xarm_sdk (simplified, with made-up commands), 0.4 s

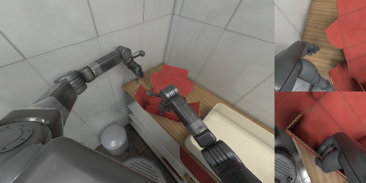R 429 11 822, -44 -11 -89, 89 6 -45, 2, tips 16 38 122, 21 54 124, 4 55 123, -13 53 122, -28 54 109. L 576 217 925, -32 -40 -86, -93 -2 36, 96, tips 15 12 123, 21 -106 124, 4 -106 125, -13 -107 122, -28 -104 102. Base. Head 22 50. Camera 66 31 1449, 59 24 -77, 38 -93 0
right.set_servo_cartesian([428.7, 11.0, 821.5, -153.2, 4.1, 95.7])
right.set_gripper_position(15)
right.move_thumb(15.6, 37.7, 122.4)
right.move_index(21.1, 53.9, 123.5)
right.move_middle(3.9, 54.7, 123.4)
right.move_ring(-12.9, 53.1, 122.0)
right.move_little(-27.6, 54.4, 109.4)
left.set_servo_cartesian([576.4, 217.0, 925.3, 157.3, -21.5, -80.1])
left.set_gripper_position(850)
left.move_thumb(15.1, 11.9, 123.1)
left.move_index(20.9, -106.0, 124.1)
left.move_middle(3.7, -106.4, 125.2)
left.move_ring(-12.6, -106.7, 121.8)
left.move_little(-28.2, -104.5, 102.2)
base.move(0.0, 0.0, 0.0)
head.move(22.1, 50.1)

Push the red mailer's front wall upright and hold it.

right.set_servo_cartesian([428.8, -2.7, 817.1, -152.7, 4.2, 98.2])
right.set_gripper_position(0)
right.move_thumb(15.8, 43.5, 121.5)
right.move_index(20.1, 51.8, 123.5)
right.move_middle(3.9, 54.4, 123.3)
right.move_ring(-12.9, 53.6, 122.0)
right.move_little(-27.5, 54.0, 109.3)
left.set_servo_cartesian([576.5, 216.8, 925.3, 157.2, -21.5, -80.1])
left.move_thumb(15.2, 11.7, 123.1)
left.move_index(20.9, -106.2, 124.0)
left.move_middle(3.7, -106.6, 125.2)
left.move_ring(-12.5, -106.6, 121.9)
left.move_little(-28.1, -104.7, 102.3)
base.move(-0.1, 0.0, 0.0)
head.move(22.2, 50.1)
